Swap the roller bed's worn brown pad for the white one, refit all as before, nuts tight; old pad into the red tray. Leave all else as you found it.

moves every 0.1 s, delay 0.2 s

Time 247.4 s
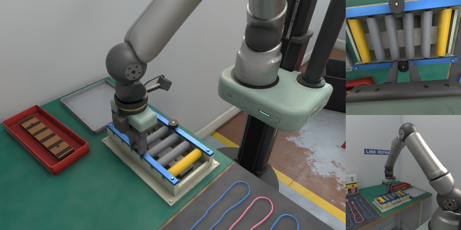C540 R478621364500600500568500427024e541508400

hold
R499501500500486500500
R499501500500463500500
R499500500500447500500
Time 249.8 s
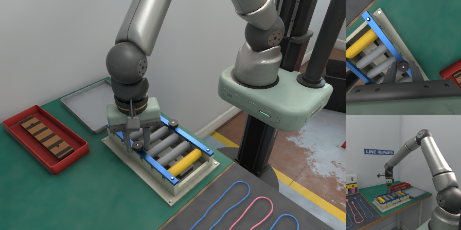C540 R478620363500600501411500455032e515509427

R500501500500442499500
R500501500500442500500
R501500500500442500500
R500500500500442500500
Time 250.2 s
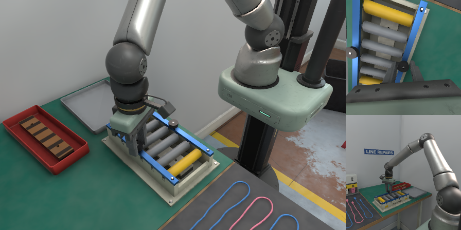C540 R478620363500600500479500402032e507514434

R499500500500442500500
R500500500500455500500
R500500500500479500500
R500500500500496500468
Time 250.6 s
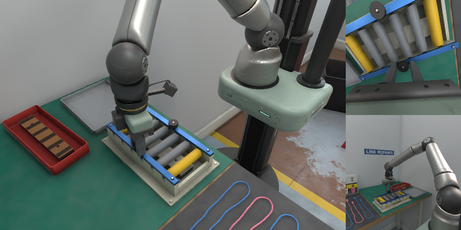C540 R478620363500600500561501421032e502518439

hold
hold
hold
R501500500500513499500
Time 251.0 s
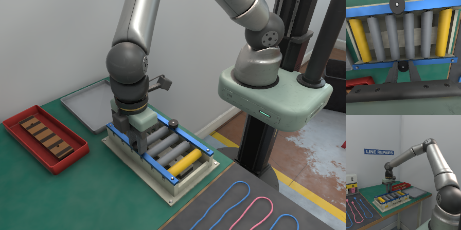C540 R478620364499600500569501427024e501518439

R501501500500537500500e507493494
R501501500500553500500
R500501500499558500500
R500501500499559500500
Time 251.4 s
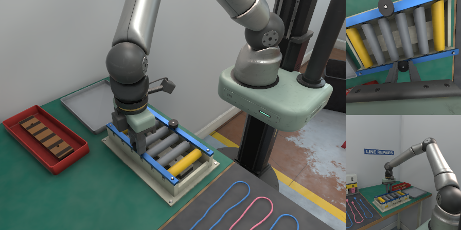C540 R478620364500600501527501404024e504516437

R500501500500558500500
R501501500500558500500
R501501500500558500500
R501501500500558500500
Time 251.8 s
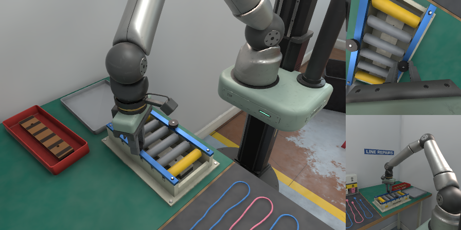C540 R478620363500600500451500413024e511511430

R500501500500558500500
R501501500500559501500
R501501500500558501500
R501500500500558500500
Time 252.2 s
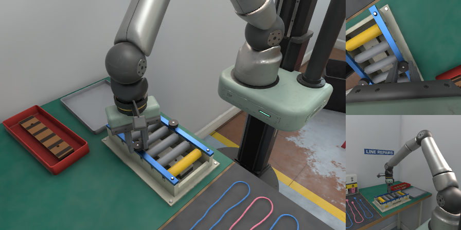C540 R478620363500600500401500484024e518508424

R501500500500558500500e511497490
R501501500500558500500
R501501500500558500500
R501501500500558500500
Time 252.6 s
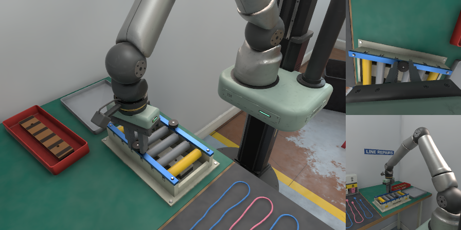C540 R478620363500600500434500575024e523507419

R501500500500558500500
R501500500500558500500
R501500500500558500500
R501500500500558500500
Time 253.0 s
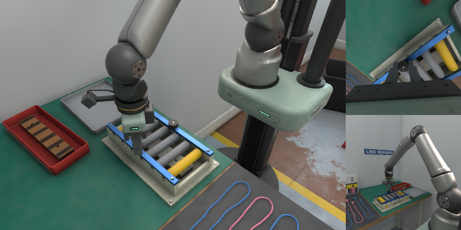C540 R477621363500600500506500600024e528506413

R501501500500558500500
R501501500500558500500
R501501500500558500500e510501490
R501501500500559500500
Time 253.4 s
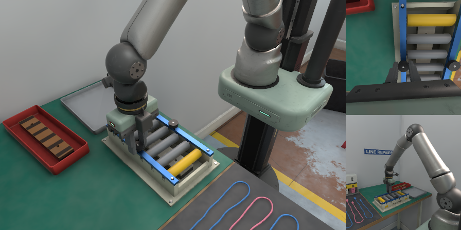C540 R478621364500600500588500548024e534506408

R501500500500558500500
R501500500500558500500
R501501500500558500500
R501500500500544500500
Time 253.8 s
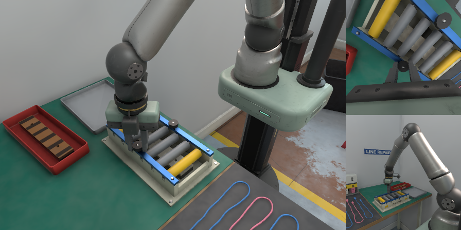C540 R478621364500600500596500471024e538507403

R501500500500521500500
hold
hold
R500500500500499500510
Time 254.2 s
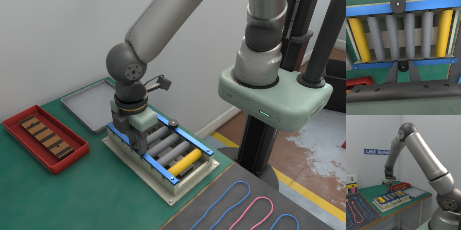C540 R478621364500600500568500427024e541508400

R500500500500499500508
hold
hold
R500500500500496500500
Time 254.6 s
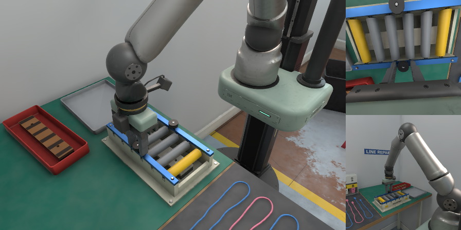C540 R478621363500600500569500427032e541508400

R500500500500475500500
R500501500500453500500
R500500500500444500500
R500500500500442500500
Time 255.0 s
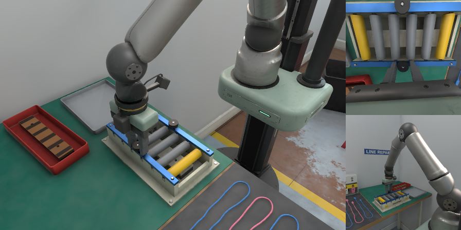C540 R478621363500600500586500448032e539507402

R500500500500441500500e486497515
R500500500501442500500
R500499500500442500500
R500500500500442499500
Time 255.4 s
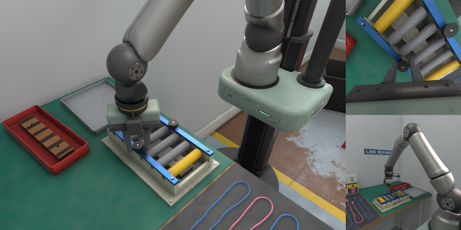C540 R478621364500600500594500535032e533506408

R500500501500442500500
R500500500500442500500
R500500500500442500500
R500501500500442500500
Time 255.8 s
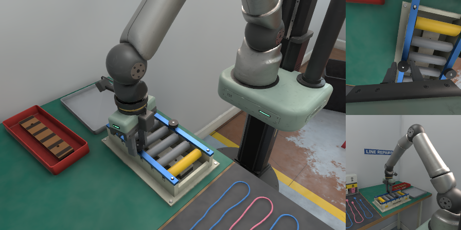C540 R478621364500600500531500595032e529506413

R500500500500442500500
R500500500501442500500
R500500500501442500500e485503513
R500500500500442499500
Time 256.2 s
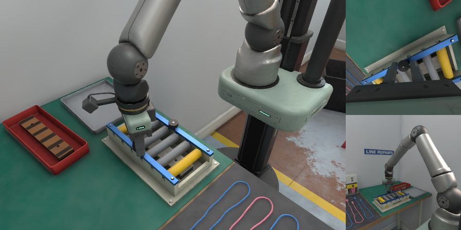C540 R478621364499600500436499577032e524506418

R499500500500442499500
R500500499500442500500
R501500500500442500500
R500501501500442500500
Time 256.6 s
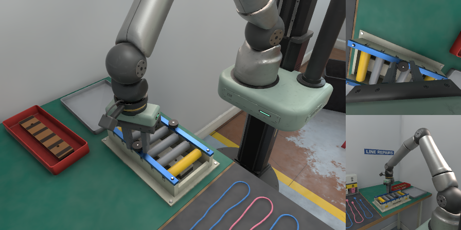C540 R478621363500600500400500510032e517508424

R500500500500443500500
R500500500500442500500
R500500500500442500500
R500500500500442500500e483511515
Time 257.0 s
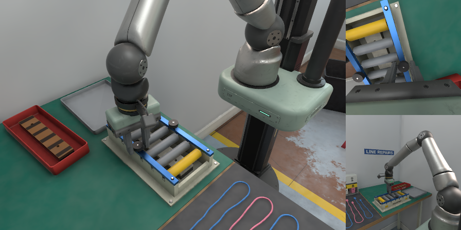C540 R478621363500600500430500428032e512511430

R500500500500442500500
R500500500500442500500
R500500500500442500500
R500501500500446500500
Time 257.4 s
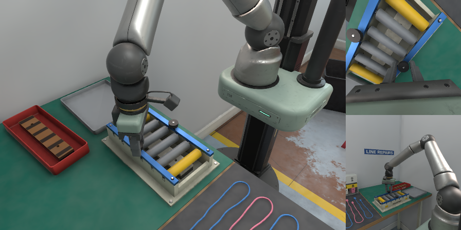C540 R478621364500600500513500401032e505516436

R500501500500467500500
R500500500500489500468
hold
hold
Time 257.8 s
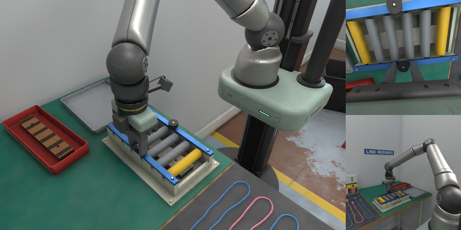C540 R478621364500600500569500428032e501519440

hold
R500500500500505500500
R500500500500525500500
R500500500500547500500
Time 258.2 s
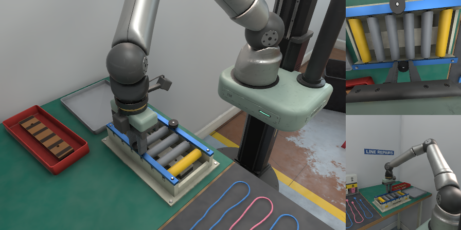C540 R478621364500600500568500427024e501519440

R500500500500557500500
R500500500500558500500
R500500500500558500500e513491488
R500500500500558500500
